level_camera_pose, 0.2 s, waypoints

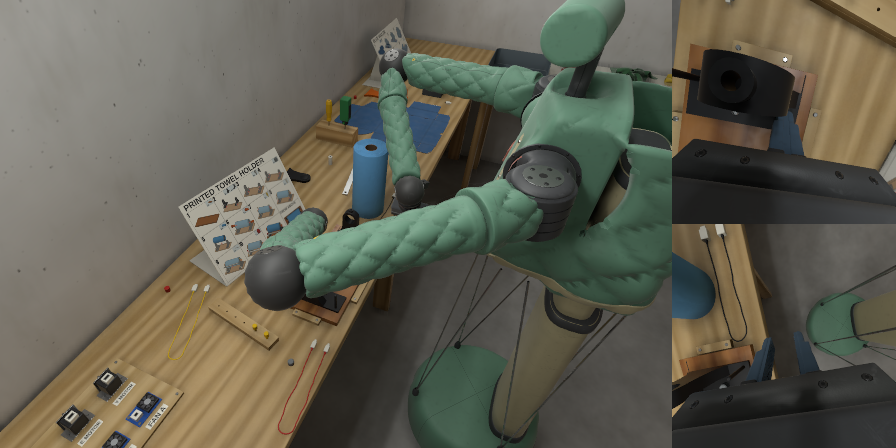R 245 975 1091, 16 93 34, 91 0 -42, 29. L -103 1046 894, -15 94 -31, -91 0 42, 0. Base. Camera 1098, 0 67 75, 100 1 0
R561744523516593534591500458029 L474761474485594469409500542000 B500500500

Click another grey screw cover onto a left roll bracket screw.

R561744523516593534590500457029 L474764473485594470410499543000
